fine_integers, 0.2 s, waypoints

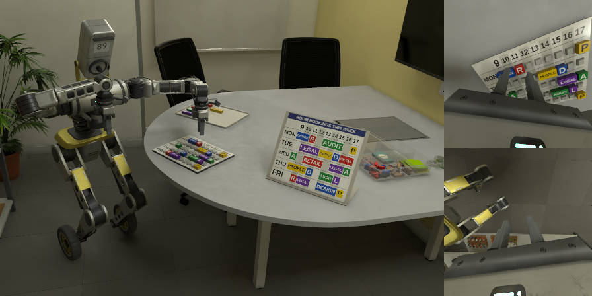R 329 -98 173, 0 0 -100, 97 -25 0, 35. L 434 342 84, 1 0 -100, 87 -50 1, 33. Base. Camera 1829 -867 896, -64 63 -44, 68 73 4
32912,-9767,17253,-24783,-19293,-53,3520,43355,34201,8358,27133,15743,93,3304,0,0,0

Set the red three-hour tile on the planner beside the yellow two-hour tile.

32963,-9704,17244,-24858,-19187,6,3520,38247,38987,8358,24798,19279,-45,3304,14,-24,0
